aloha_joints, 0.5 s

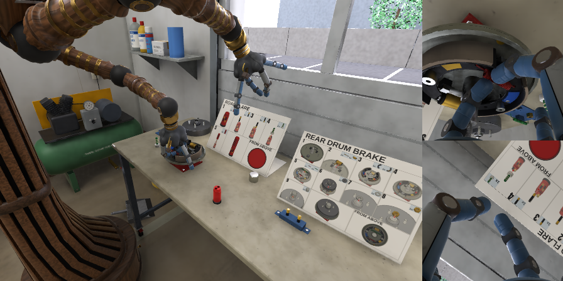R joints 78 107 -101 102 75 -58 -43, 738 -622 401, 47 -27 -84, 27 95 -16, 14, tips 0 -17 179, 146 0 157, 0 17 179, -146 0 158. L joints -26 64 -87 69 53 -97 95, 486 -330 84, 22 21 -95, -98 3 -21, 5, tips 0 11 162, 116 0 177, 0 -13 163, -116 0 177. Torso joints 450. Base. Camera -39 -1125 653, 61 64 -47, 72 -69 0
[-0.456, 1.124, -1.511, 1.203, 0.931, -1.693, 1.661, 0.03, 0.000, 0.011, 0.162, 0.116, 0.000, 0.177, 0.000, -0.013, 0.163, -0.116, 0.000, 0.177, 1.353, 1.869, -1.764, 1.787, 1.304, -1.009, -0.757, 0.07, 0.000, -0.017, 0.179, 0.146, 0.000, 0.157, 0.000, 0.017, 0.179, -0.146, 0.000, 0.158, 0.450, 0.000, 0.000, 0.000]

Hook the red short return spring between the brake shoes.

[-0.450, 1.122, -1.506, 1.206, 0.932, -1.694, 1.663, 0.04, 0.000, 0.012, 0.162, 0.116, 0.000, 0.177, 0.000, -0.014, 0.164, -0.116, 0.000, 0.177, 1.355, 1.871, -1.762, 1.790, 1.304, -1.010, -0.755, 0.07, 0.000, -0.017, 0.179, 0.146, 0.000, 0.157, 0.000, 0.016, 0.179, -0.146, 0.000, 0.158, 0.450, 0.000, 0.000, 0.000]
